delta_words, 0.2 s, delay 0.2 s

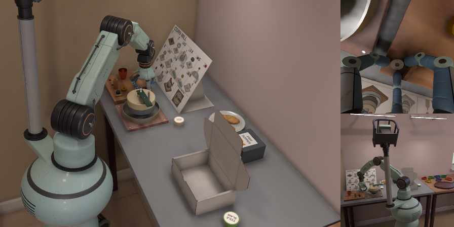R -90 1056 1585, 1 100 0, -32 0 95, 31, tips 0 -24 132, 21 12 133, -20 11 133. Base. Camera 1082, 2 60 80, 100 -3 0

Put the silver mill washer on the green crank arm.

R down 3 close 7t500505500i495498500m505498500
